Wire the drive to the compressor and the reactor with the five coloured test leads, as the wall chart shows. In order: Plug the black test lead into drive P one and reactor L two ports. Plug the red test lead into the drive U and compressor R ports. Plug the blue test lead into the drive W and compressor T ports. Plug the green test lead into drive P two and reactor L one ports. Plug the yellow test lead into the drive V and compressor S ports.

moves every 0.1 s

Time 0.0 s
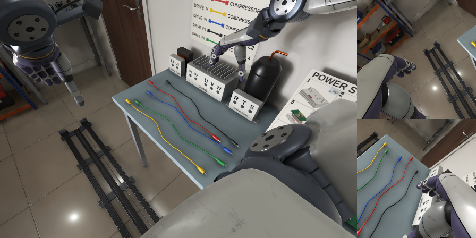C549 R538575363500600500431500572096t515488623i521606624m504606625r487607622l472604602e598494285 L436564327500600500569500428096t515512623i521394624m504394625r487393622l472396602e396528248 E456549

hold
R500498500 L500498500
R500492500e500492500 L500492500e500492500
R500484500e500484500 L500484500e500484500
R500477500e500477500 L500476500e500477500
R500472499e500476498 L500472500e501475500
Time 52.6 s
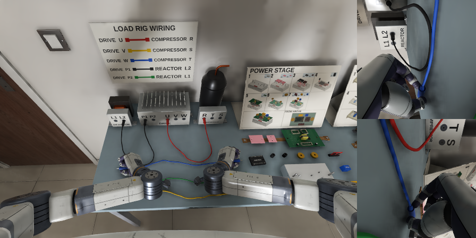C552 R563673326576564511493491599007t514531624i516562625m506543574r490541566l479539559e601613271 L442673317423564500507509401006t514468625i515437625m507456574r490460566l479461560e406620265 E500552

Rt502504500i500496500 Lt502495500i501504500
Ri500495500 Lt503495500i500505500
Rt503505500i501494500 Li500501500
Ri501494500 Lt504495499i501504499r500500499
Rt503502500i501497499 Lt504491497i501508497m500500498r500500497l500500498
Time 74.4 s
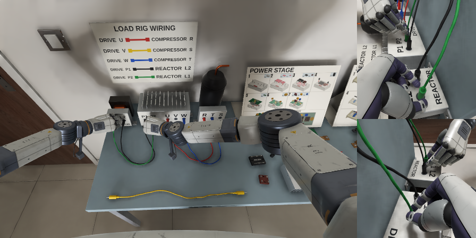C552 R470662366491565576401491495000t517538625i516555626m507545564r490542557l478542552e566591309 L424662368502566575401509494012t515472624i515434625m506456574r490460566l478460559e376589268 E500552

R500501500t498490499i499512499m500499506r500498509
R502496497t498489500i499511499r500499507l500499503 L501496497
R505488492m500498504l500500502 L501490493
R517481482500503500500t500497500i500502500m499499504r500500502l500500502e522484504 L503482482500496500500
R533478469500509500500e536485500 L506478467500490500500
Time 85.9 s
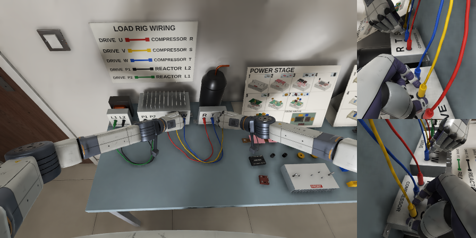C552 R553663373493566575400492498013t514528624i516567626m507544568r490540559l478540554e617588281 L497662371502565576400508495010t516471624i516435625m507457567r490460559l479461554e409603291 E500552

Rm500500505r500500503l501498503 L501501494m500500502r500500503l500500502
Rm500500503r500500502 L500501489500501500500m500500502r500499504l500500502
Rm499500502r500500502l500500502 L499501486501501500500
Rr500500502 L499501486m499500502r500500502
Rr500500502l500500501 L500501488501501500500m499500502r500500502l500500502
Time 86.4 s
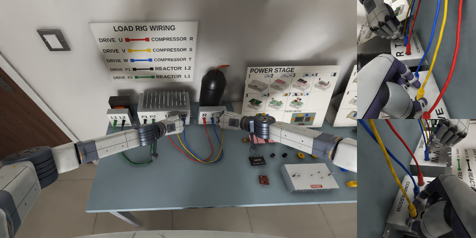C552 R553663373493566575400492498012t515528624i515566626m506543574r490540563l478539558e617588281 L497663366502565576400508496010t515471624i516435626m507456570r490459565l478461557e407605288 E500552

Rr500500502l500500502 L500501491m500500502
Rr500500502 Lm500500502r500501501
Lm500500502l501500501
Lm500500502
Lm500500502
hold
L501500500
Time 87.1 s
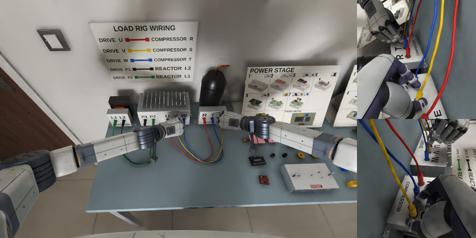C552 R553663373493566575400492498012t515528624i515566626m506543574r490540566l478539560e617588281 L497663364503564577400508497010t515471624i516435626m506456574r490460566l479461559e406606287 E500552

L501501501
L501501502500499500500t500496501i500506500
hold
L501500500t500496500i500506500
Lt500494500i501506500
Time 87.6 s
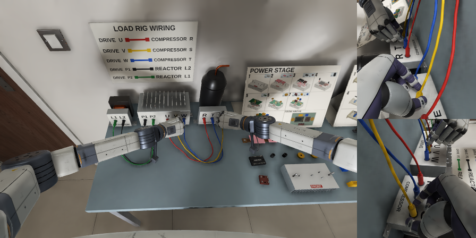C552 R553663373493566575400492498012t515528624i515566626m506543574r490540566l478539560e617588281 L498663365502564576400508496003t515467625i516441626m506456574r490460566l479461559e407606287 E500552

Lt500494500i501506500
Li501506500
Lt500495500
Lt500496498i500505498
R500500500 Lt501489496i502512496m500500498r500499498l500500499
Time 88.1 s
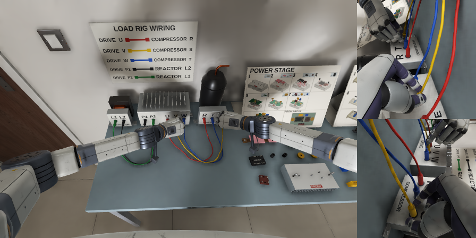C552 R553663373493566575400492498012t515528624i515566626m506543574r490540566l478539560e617588281 L498663364502564577400508496000t515463625i516445626m506456574r490460566l479461559e407606287 E500552

Lt501484495i502516494m500500497r500500497l500500497
L500500501i503516495l501500497
L499499502m500500497r500500497
L498499505m500500497r500500497l501499498
L497499507m500500497l500500498
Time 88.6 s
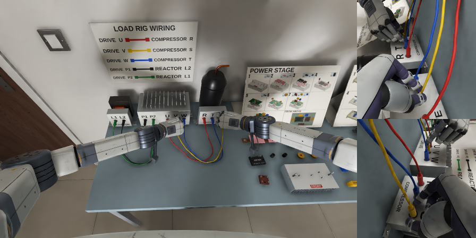C552 R553663373493566575400492498012t515528624i515566626m506543574r490540566l478539560e617588281 L498663365503565576400509496000t516462625i518447626m506456570r490460561l479460555e407606287 E500552

L497500510501500500500m500500497r500500497l500500498
L496500513501500500500m500500497l500500498
L495500515
L495500515m500500497r500499498l500499498
L495500515
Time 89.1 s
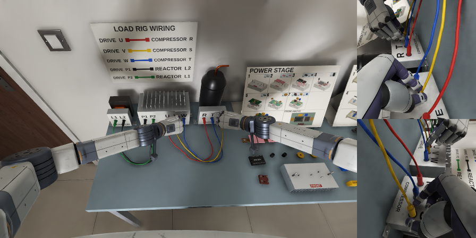C552 R553662373493566575400492498012t515528624i515566626m506543574r490540566l478539560e617588282 L497663367504565576400509497000t517463625i518447626m506456565r491460558l479460553e407605289 E500552

hold
Lm500499498r499499499l500499499
hold
hold
L498500506t498487495i500513495
L500500500t498496498i500504498m500501505r500500503l501501503
